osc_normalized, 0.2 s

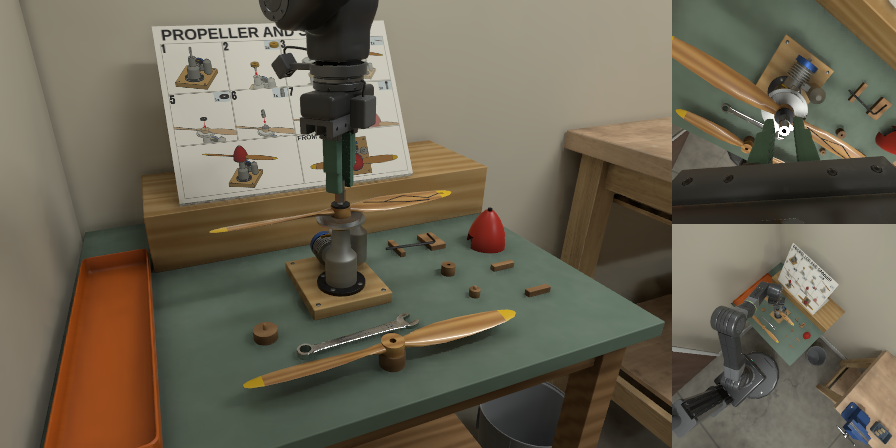R 585 194 179, 0 0 -100, 64 -77 0, 21. Base. Camera 17 411 396, 85 -32 -42, -35 -94 -1

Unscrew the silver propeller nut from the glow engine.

[0.000, 0.000, 0.000, 0.000, 0.000, 0.000, 1.00, 0.000, 0.000, 0.000]
